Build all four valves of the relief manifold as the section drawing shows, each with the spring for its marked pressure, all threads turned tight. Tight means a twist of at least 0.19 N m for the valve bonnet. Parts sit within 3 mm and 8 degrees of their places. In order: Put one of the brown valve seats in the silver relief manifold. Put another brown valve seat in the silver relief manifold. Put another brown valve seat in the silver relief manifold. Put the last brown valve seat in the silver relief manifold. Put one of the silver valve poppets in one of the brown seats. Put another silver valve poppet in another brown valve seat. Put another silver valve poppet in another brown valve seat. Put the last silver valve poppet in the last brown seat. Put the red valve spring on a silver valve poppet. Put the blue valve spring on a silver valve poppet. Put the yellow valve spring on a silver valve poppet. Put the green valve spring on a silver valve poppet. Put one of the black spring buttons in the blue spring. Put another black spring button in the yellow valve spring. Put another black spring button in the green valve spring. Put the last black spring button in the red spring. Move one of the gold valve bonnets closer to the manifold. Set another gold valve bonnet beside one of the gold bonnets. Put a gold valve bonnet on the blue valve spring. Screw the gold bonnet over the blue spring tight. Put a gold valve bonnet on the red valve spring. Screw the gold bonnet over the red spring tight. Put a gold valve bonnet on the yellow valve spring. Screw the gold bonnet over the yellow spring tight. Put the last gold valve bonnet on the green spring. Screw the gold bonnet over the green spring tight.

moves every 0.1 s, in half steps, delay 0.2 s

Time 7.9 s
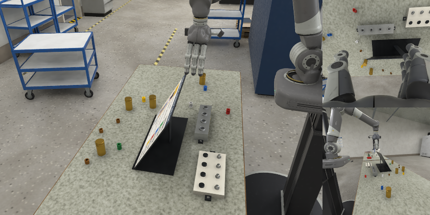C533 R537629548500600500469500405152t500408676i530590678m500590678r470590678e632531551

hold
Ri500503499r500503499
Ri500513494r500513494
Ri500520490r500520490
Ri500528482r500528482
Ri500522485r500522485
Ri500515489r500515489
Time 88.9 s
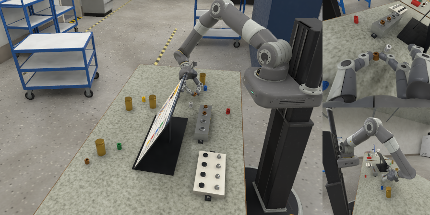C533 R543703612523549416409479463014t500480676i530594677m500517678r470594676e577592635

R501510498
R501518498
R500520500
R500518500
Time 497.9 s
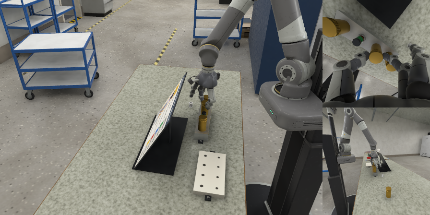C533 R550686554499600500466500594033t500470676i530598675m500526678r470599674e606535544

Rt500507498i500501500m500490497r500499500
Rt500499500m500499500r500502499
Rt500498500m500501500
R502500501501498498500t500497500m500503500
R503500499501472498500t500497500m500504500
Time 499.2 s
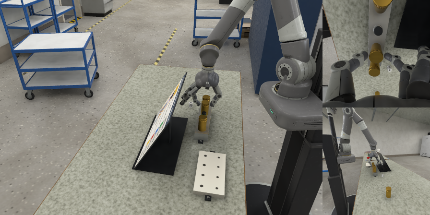C533 R550686554500600500400500507045t500465676i530616664m500533678r470616664e609537551

R500500500500398500500
R500500500500422500500
R500500500500464500500i500501499
hold
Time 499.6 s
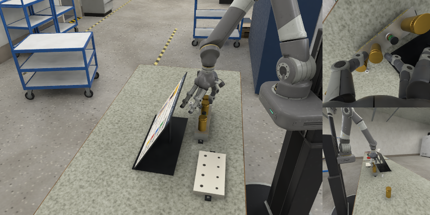C533 R550686554500600500419500441046t500465676i530624658m500533678r470624657e611539558

hold
Rt500504500m500496500
Rt500505500m500495500
R500500500500500500500m500495500
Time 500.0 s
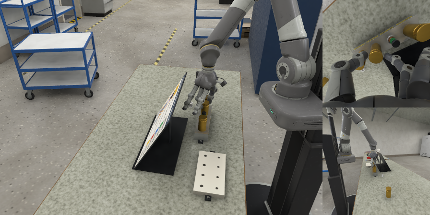C533 R550686554500600500430500429046t500465676i530623658m500533678r470624657e612539559

Rt500505500m500495500
Rt500499500m500495500
Rt500501500m500499500
Rt500505499i500500499m500493498r500499501
Rt500512497i500497503m500485495r500495504
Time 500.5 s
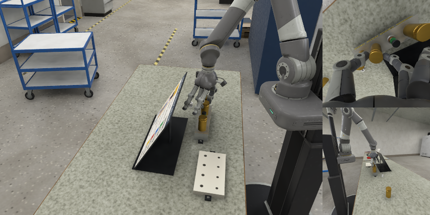C533 R550686554500600500430500429037t500468676i530623659m500528678r470624657e612539559

R500500500500508500500t500515496i500493506m500480493r500492506
R498500499500544500500i500492506r500492506
R498498499500584500500t500515495i500491507m500480493r500492506
R498498499500602500500i500493505r500492505e491492472
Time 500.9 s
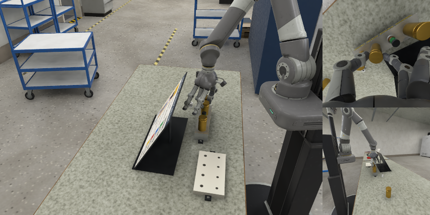C533 R550686554500600500428500431034t500470676i530619662m500527678r470620661e612539559

R500500500500604500500i500493505m500480493r500492505
R500498500500604500500i500496502r500492505
R500498500500604500500t500514496i500497502r500492505
R500498500500602500500i500498501r500492505
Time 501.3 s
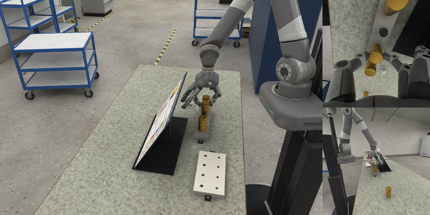C533 R550686554500600500400500496033t500470676i530610669m500527678r470610668e609538553

R502498501500602500500i500495503r500492504e493494480
R502498501500604500500i500496502r500492504
R502498501500596500500
R502498501500558500500i500497501r500496502
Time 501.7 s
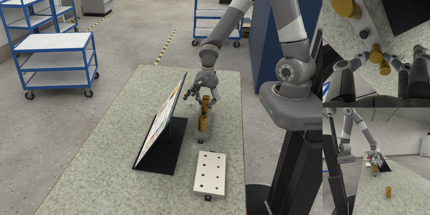C533 R550686554500600500427500569033t500470676i530606671m500527678r470601673e607536547

R502498501500520500500i500496502
hold
Ri500495502
Rt500511497i500498501m500484495
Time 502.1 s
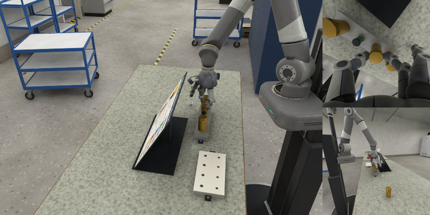C533 R550686554500600500467500594033t500470676i530601673m500526678r470595676e606535544

Rt500504499i500501500m500495499
R502498501500498500500t500499500i500503499m500501500
Rt500498500i500502499m500502500
R502500501500490500500t500497500m500503500
R500500500500454500500t500496500m500504500
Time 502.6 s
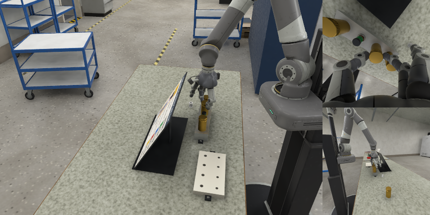C533 R550686554500600500466500594035t500469676i530600675m500528678r470595676e606535544

R498500499500416500500t500496500i500512493m500504500r500514492
R498500499500400500500i500516490r500517491e510506527
R498500499500396500500t500499500i500519487m500502500r500517490
R500500500500396500500r500515490
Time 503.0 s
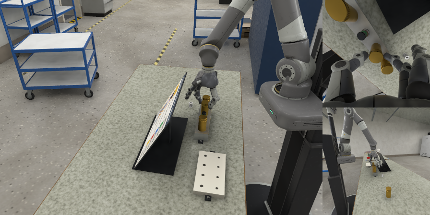C533 R550686554500600500436500577043t500465676i530602673m500531678r470597675e607536546

R499500497500398500500i500509492r500513490
R501500498500398500500i500506495r500511492e512510530
R501500498500398500500
R500500500500398500500
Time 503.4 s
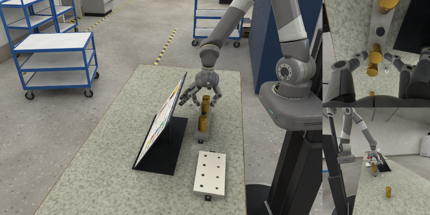C533 R550686554500600500400500498046t500464676i530621660m500533678r470620661e609537551

R501500498501406498500r500501499
R500500500500444500500
R500500500500482500500
R500500500
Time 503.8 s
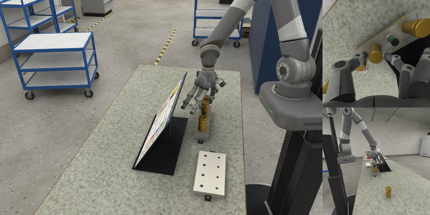C533 R550686553500600500427500432046t500464676i530625657m500533678r470624657e612539558

hold
hold
hold
Rt500506500m500495500
hold
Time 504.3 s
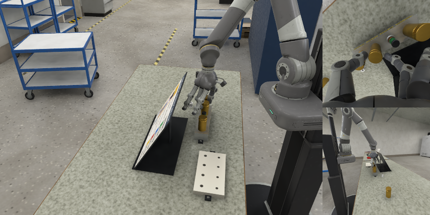C533 R550686553500600500429500429046t500464676i530625657m500533678r470625657e612539558

Rm500495500
Rt500500499m500495500
Rm500495500
Rt500502500m500499500
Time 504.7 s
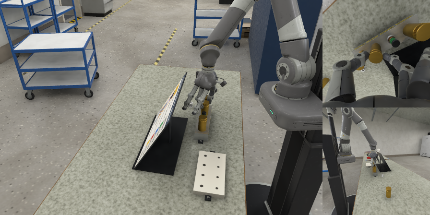C533 R550686554500600500429500430037t500468676i530625657m500528678r470625657e612539558

Rt500508499i500499501m500493498r500498502
Rt500513497i500495504m500486495r500493506
Rt500516495i500491507m500480492
Ri500492507m500480493r500492506
R500500500500524500500t500515496i500492506m500480493r500492506e500500500
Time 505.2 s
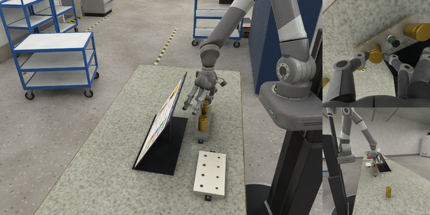C533 R550686554500600500429500430034t500469676i530622660m500526678r470621660e612539558

R500500500500566500500i500492506r500492506
R500500500500594500500i500492506r500492505
R500500500500602500500i500492505m500479493r500492505
R500500500500604500500r500492505
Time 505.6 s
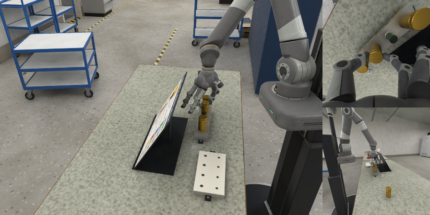C533 R550686554500600500410500457033t500470676i530612667m500526678r470612667e611539557

R499500502500604500500i500498501r500492505
R501500503500602500500i500496502r500492505e492494479
R502500501500602500500i500495503r500494503
R502500501500604500500
